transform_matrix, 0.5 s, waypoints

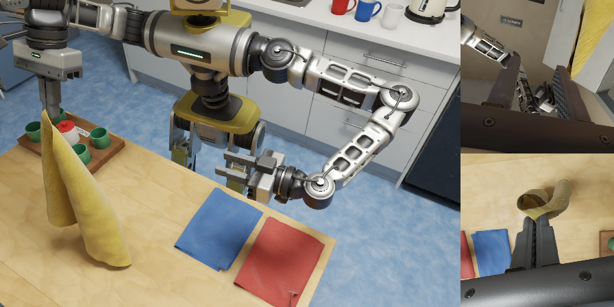R 489 -91 1261, 37 0 -93, 0 -100 0, 2. L 354 207 1109, 1 -100 -4, 100 1 0, 37. Base. Camera 832 422 1691, -64 -27 -72, -40 92 1
right matrix: 0.928 0.000 0.373 0.489 0.001 -1.000 -0.004 -0.091 0.373 0.004 -0.928 1.261; gripper: 0.002
left matrix: -0.004 1.000 0.007 0.354 0.037 0.007 -0.999 0.207 -0.999 -0.003 -0.037 1.109; gripper: 0.037
base: 0.000 0.000 0.000

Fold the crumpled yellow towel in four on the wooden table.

right matrix: 0.928 0.000 0.373 0.489 0.001 -1.000 -0.004 -0.091 0.373 0.005 -0.928 1.261; gripper: 0.000
